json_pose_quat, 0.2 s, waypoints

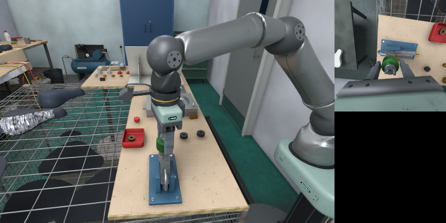R 641 126 187, -1 0 -100, 21 -98 0, 54. Base. Camera 671 506 494, -8 -87 -49, -100 8 2
{"arm": {"position": [0.641, 0.126, 0.187], "rotation": [0.000, -0.994, -0.106, 0.003], "gripper": 0.054}, "base": [0.000, 0.000, 0.000]}

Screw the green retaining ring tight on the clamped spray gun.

{"arm": {"rotation": [0.000, -0.994, -0.107, 0.003], "gripper": 0.037}}
